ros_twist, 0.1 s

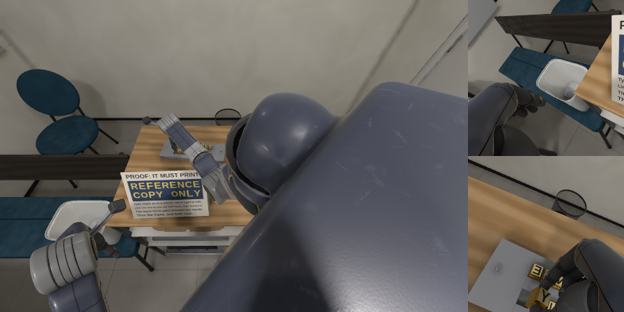R 576 -439 73, 14 25 -96, 32 -93 -20, 9, tips 15 29 124, 15 62 126, 7 44 68, -10 42 60, -21 41 55. L 429 4 230, 0 0 -100, -100 0 0, 96, tips 15 12 123, 21 -106 124, 4 -106 125, -13 -107 122, -28 -104 102. Base. Head -62 54. Camera 68 -66 772, 27 -52 -81, -88 -47 0

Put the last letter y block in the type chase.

right_twist: {linear: {x: 0.021, y: 0.010, z: -0.014}, angular: {x: 0.01, y: 0.00, z: 0.22}}
right_gripper: {position: 0.000}
right_thumb: {thumb_x: 0.000, thumb_y: 0.000, thumb_z: 0.000}
right_index: {index_x: 0.000, index_y: 0.000, index_z: 0.000}
right_middle: {middle_x: 0.000, middle_y: 0.000, middle_z: 0.000}
right_ring: {ring_x: 0.000, ring_y: 0.000, ring_z: 0.000}
right_little: {little_x: 0.000, little_y: 0.000, little_z: 0.000}
left_twist: {linear: {x: 0.000, y: 0.000, z: 0.000}, angular: {x: 0.00, y: 0.00, z: 0.00}}
left_gripper: {position: 0.096}
left_thumb: {thumb_x: 0.000, thumb_y: 0.000, thumb_z: 0.000}
left_index: {index_x: 0.000, index_y: 0.000, index_z: 0.000}
left_middle: {middle_x: 0.000, middle_y: 0.000, middle_z: 0.000}
left_ring: {ring_x: 0.000, ring_y: 0.000, ring_z: 0.000}
left_little: {little_x: 0.000, little_y: 0.000, little_z: 0.000}
cmd_vel: {linear: {x: 0.000, y: 0.000}, angular: {z: 0.00}}
head: {pan: 0.00, tilt: 0.00}
